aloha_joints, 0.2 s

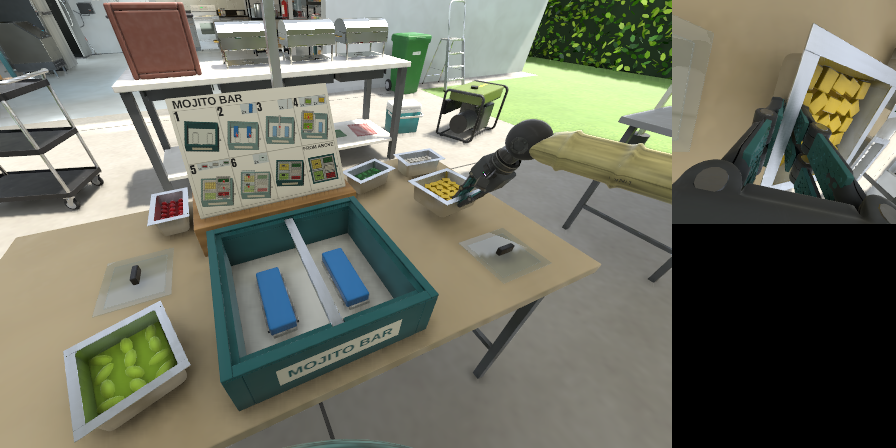R joints 125 74 57 106 95 63 -82, 753 -479 87, 40 15 -90, 84 33 43, 13. Torso joints 453. Base. Head -8 39. Camera 136 -13 536, 77 -11 -63, -14 -99 0
[2.181, 1.294, 0.992, 1.848, 1.657, 1.100, -1.425, 0.12, 0.453, 0.000, 0.000, 0.000, -0.139, 0.681]

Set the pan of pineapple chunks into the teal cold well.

[2.190, 1.295, 1.061, 1.859, 1.668, 1.156, -1.405, 0.00, 0.454, 0.000, 0.000, 0.000, -0.137, 0.681]
